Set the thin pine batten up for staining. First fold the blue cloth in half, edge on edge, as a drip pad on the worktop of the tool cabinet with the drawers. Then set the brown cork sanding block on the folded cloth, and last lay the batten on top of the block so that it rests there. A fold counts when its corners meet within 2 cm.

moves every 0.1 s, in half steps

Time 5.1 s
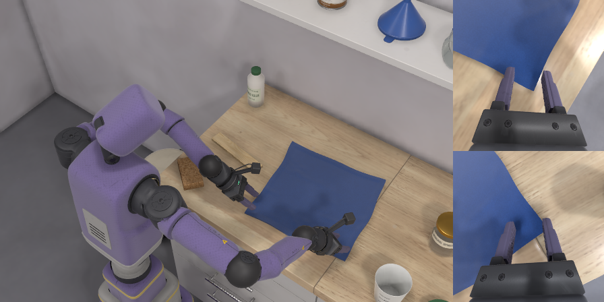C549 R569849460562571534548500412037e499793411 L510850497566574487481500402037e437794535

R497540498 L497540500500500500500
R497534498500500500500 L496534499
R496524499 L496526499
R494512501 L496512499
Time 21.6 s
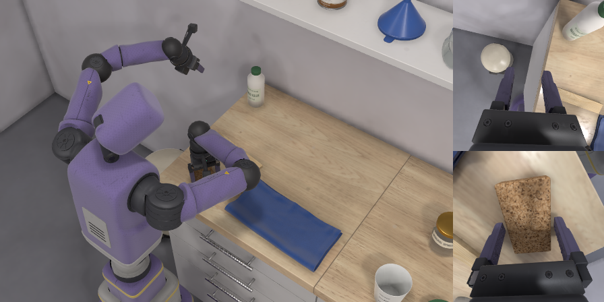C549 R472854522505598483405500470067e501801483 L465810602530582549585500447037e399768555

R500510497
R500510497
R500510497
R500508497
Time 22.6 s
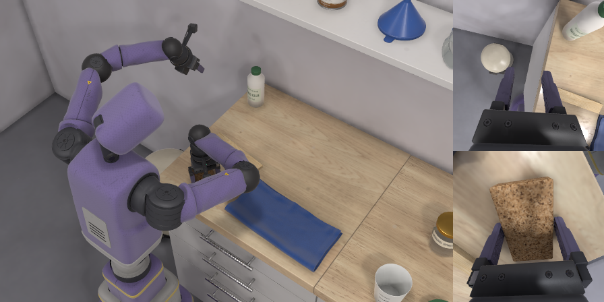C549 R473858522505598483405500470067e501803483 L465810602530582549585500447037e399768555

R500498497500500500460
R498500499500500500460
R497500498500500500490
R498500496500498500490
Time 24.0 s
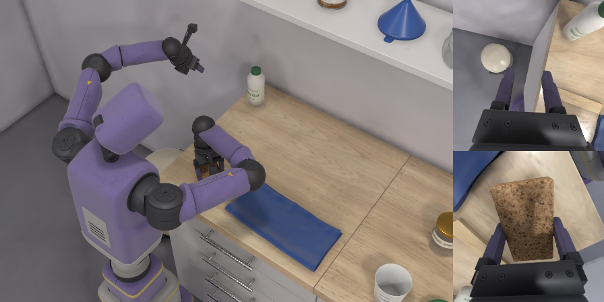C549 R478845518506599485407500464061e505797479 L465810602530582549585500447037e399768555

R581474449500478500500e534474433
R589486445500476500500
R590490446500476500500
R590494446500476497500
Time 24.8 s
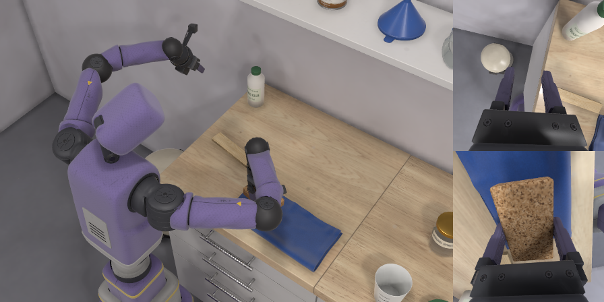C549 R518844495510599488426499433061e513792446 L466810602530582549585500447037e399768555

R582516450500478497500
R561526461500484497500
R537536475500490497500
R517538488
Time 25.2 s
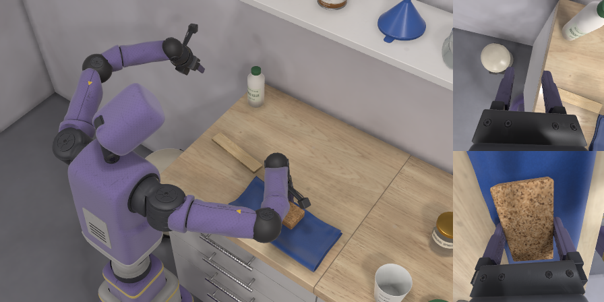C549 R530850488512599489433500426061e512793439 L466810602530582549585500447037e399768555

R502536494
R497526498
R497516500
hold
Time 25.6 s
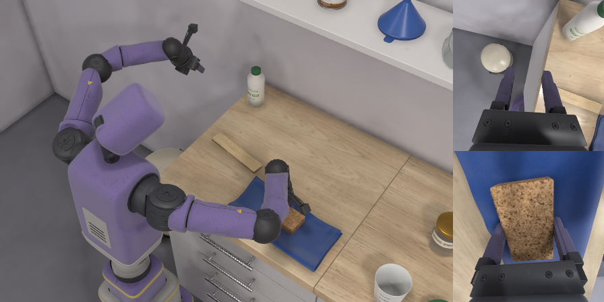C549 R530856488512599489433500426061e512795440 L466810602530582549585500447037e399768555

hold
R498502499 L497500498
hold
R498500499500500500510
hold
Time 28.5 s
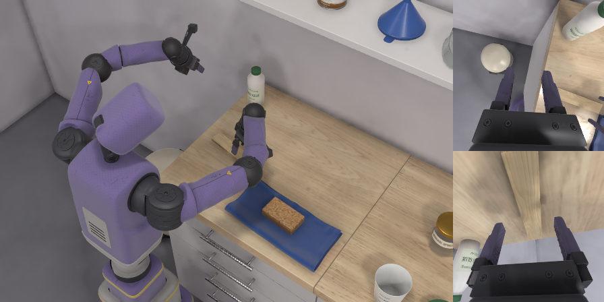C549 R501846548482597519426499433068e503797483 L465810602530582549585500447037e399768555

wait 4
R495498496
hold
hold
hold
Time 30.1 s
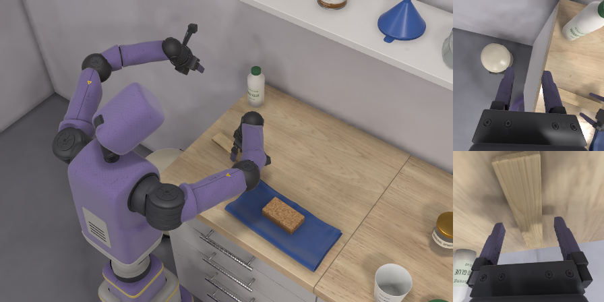C549 R500855549482596520426500433068e501802483 L465810602530582549585500447037e399768555

hold
R494506498500498500500
R493514499
R494516501498498499500
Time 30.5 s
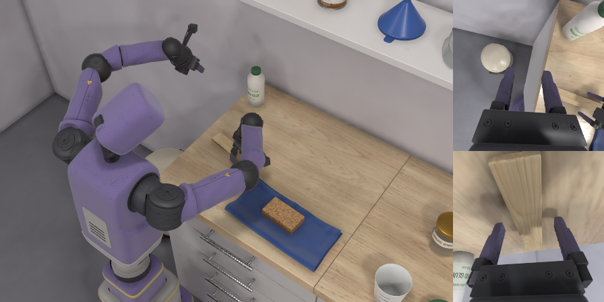C549 R500857549482597519427500432068e500803484 L465810602530582549585500447037e399768555

R494514501
R496508499
hold
hold
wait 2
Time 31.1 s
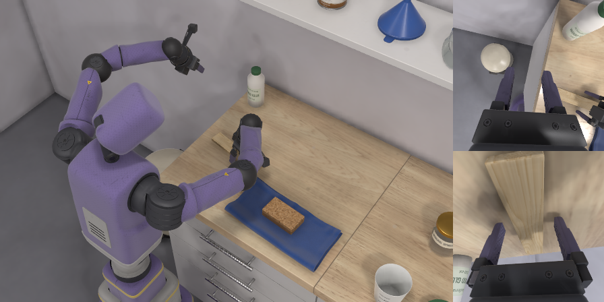C549 R499859550482597519427500432068e499803485 L465810602530582549585500447037e399768555

R498498496502500501460
R498498496502500501460
R496498495500500500460
R496498495500500500460
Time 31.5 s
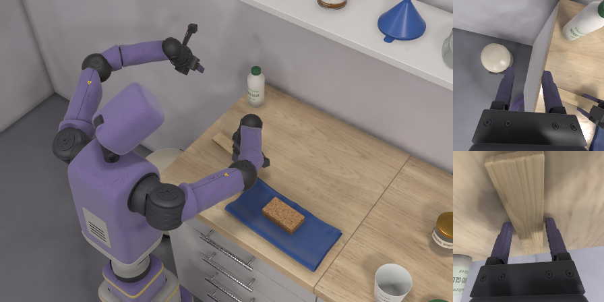C549 R499859550482597519427500432039e499804485 L465810602530582549585500447037e399768555

R498498496500500500460
R498498496500500500490
R498498496500500500490
R498498496500500500490
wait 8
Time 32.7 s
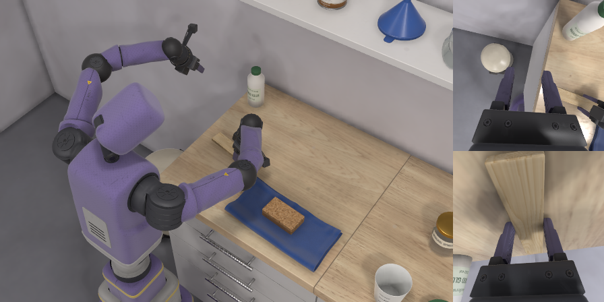C549 R499859550482597519427500432039e499804485 L465810602530582549585500447037e399768555

R496476495
R498452493
R503434487e512466497
R508426476500498500500e518460486
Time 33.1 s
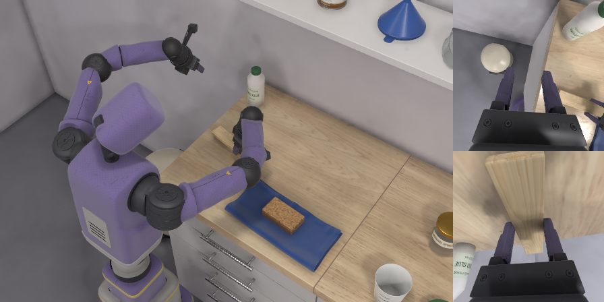C549 R500848549482597519427500431039e502799484 L465810602530582549585500447037e399768555

R522440449
R535460423500498500500
R542472411499496502500
R544476408499496502500
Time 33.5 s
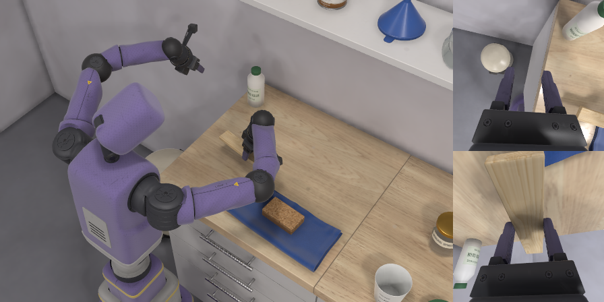C549 R508839533482597519429500430039e509795469 L466810602530582549585500447037e399768555

R544482408500496500500
R543486406500496500500
R543492406497496500500
R544496408497496500500
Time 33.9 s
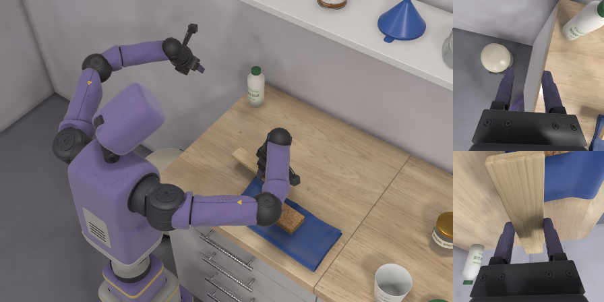C549 R518837513481597518431500428039e513793451 L466810602530582549585500447037e399768555

R544502408499496502500
R544506408500496500500
R543508409
R539510414498498499500
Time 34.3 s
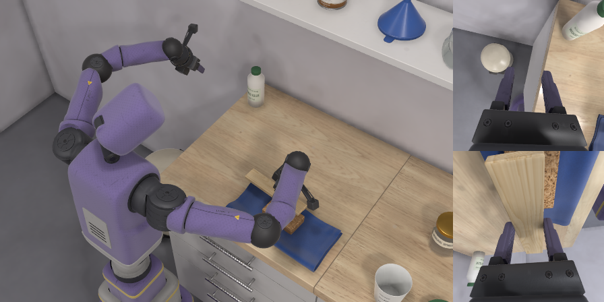C549 R528838493481596518432500426039e511792435 L466810602530582549585500447037e399768555

R529522437
R517534462498498499500
R505538484
R499534494
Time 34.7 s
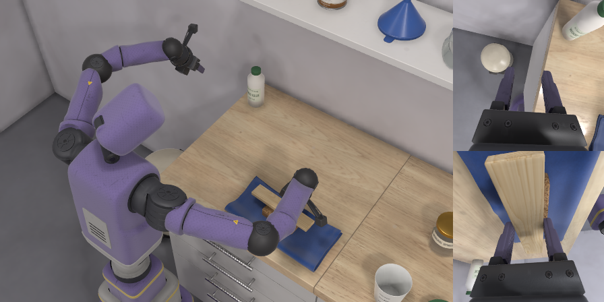C549 R532846486481597517433500426039e510793430 L466810602530582549585500447037e399768555

R497524498500500500500
R497514498e504500511
R496506499
hold
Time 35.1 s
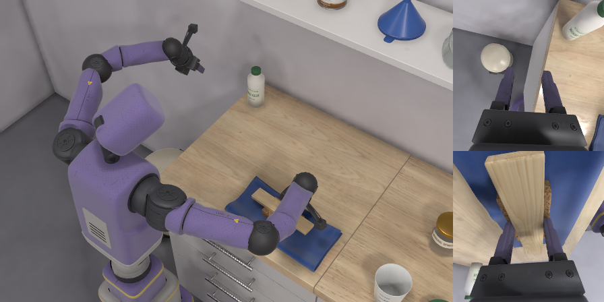C549 R532849486481597517433500426039e510793431 L466810602530582549585500447037e399768555

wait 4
R496498502
hold
hold
hold
R497498500500500500529
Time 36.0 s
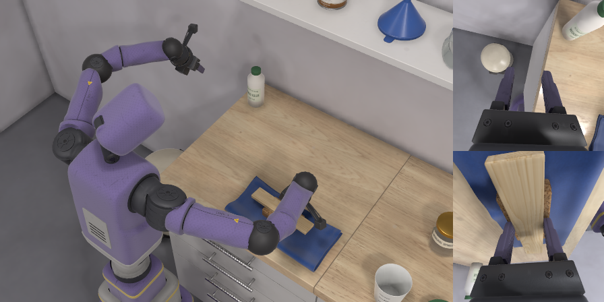C549 R532849486481597517433500426039e510793431 L466810602530582549585500447037e399768555

hold
R496496499
R496494499
R496484499
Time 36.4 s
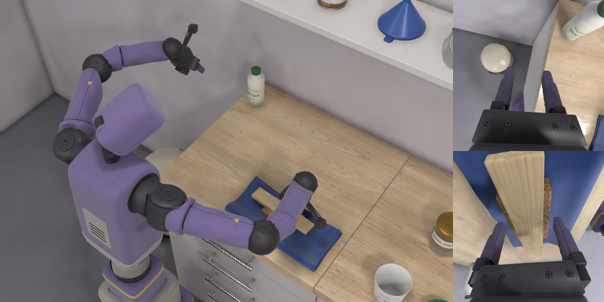C549 R532848486480597517433500426068e510793431 L466810602530582549585500447037e399768555

R496472499
R492452497
R486434495
R470428487
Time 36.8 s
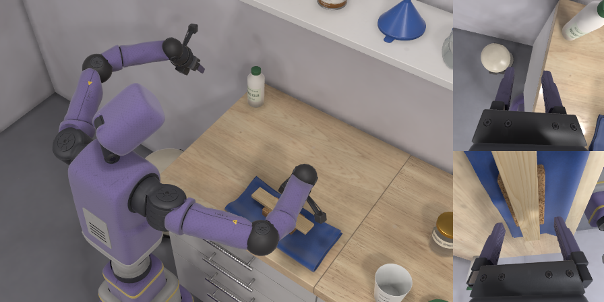C549 R531838486481597517433500426068e509791429 L466810602530582549585500447037e399768555

R450432476
R440438473
R440444473
R454460482
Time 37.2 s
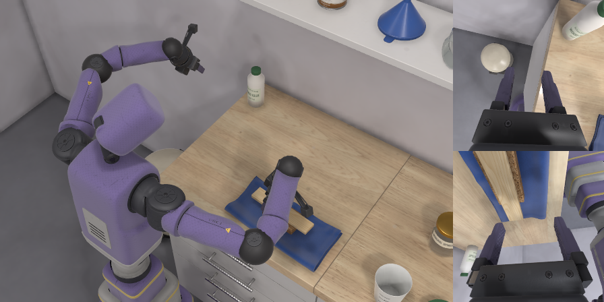C549 R519825480481597517433500426068e506787421 L466810602530582549585500447037e399768555

R471474488
R485488493
hold
R496498499
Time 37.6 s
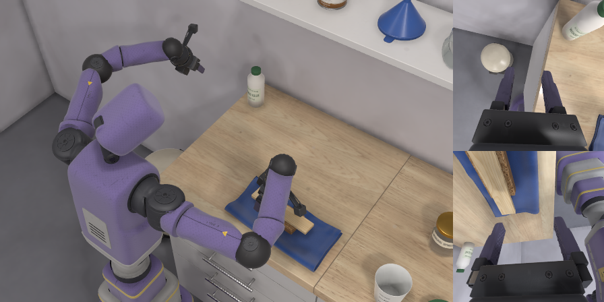C549 R516822479481597517433500426068e504787419 L466810602530582549585500447037e400769555

hold
hold
hold
hold
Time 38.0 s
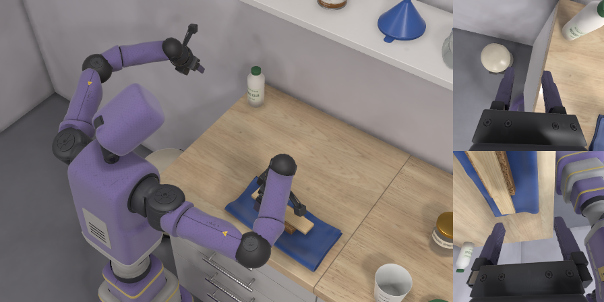C549 R516821479480597517433500426068e504787419 L466810602530582549585500447037e400769555

hold
hold
hold
hold
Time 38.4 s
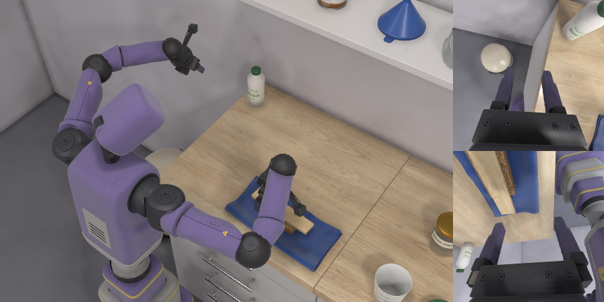C549 R516821479480597517433500426068e504787419 L466810602530582549585500447037e400769555

done
